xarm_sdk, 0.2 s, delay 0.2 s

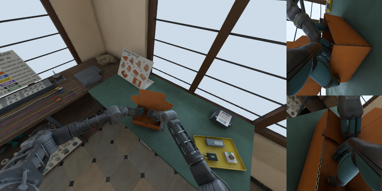R 579 125 18, 20 -1 -98, 15 99 2, 51, tips 14 16 124, 20 82 125, 4 83 125, -13 83 121. L 577 259 49, 71 12 -70, -24 97 -8, 31, tips 14 -26 123, 20 -71 124, 4 -72 124, -12 -72 122. Base. Camera 230 36 726, 58 29 -76, 45 -89 0
right.set_servo_cartesian([579.4, 125.1, 17.8, 178.8, 11.5, 171.1])
right.set_gripper_position(455)
right.move_thumb(13.7, 15.9, 123.9)
right.move_index(20.0, 82.0, 125.2)
right.move_middle(4.0, 82.5, 124.9)
right.move_ring(-13.0, 83.4, 121.3)
left.set_servo_cartesian([577.5, 259.4, 48.8, -173.6, 45.5, -161.5])
left.set_gripper_position(273)
left.move_thumb(13.5, -25.9, 123.0)
left.move_index(20.3, -71.2, 124.3)
left.move_middle(4.2, -72.3, 123.9)
left.move_ring(-12.3, -71.5, 121.6)
base.move(0.0, 0.0, 0.0)

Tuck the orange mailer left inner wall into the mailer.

right.set_servo_cartesian([575.8, 118.5, 4.4, 179.4, 11.1, 171.3])
right.set_gripper_position(494)
right.move_thumb(14.6, 11.7, 124.5)
right.move_index(21.0, 82.7, 125.8)
right.move_middle(4.0, 82.7, 124.9)
right.move_ring(-13.0, 83.6, 121.3)
left.set_servo_cartesian([574.0, 262.2, 37.3, -177.3, 45.1, -164.1])
left.set_gripper_position(75)
left.move_thumb(16.6, -38.0, 120.8)
left.move_index(21.2, -64.5, 123.5)
left.move_middle(4.2, -67.6, 123.9)
left.move_ring(-12.2, -66.3, 121.6)
base.move(0.2, 0.0, 0.0)
